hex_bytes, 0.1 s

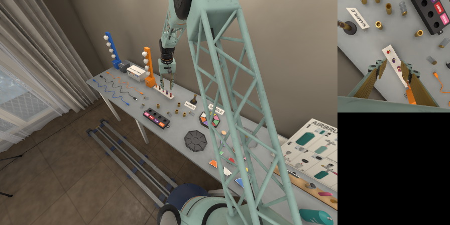R -15 665 765, -1 100 -2, -99 -1 -14, 55. Base. Camera 767, 0 81 59, 100 0 0

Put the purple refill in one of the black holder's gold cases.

80580C8017FB8007F1D46800800800
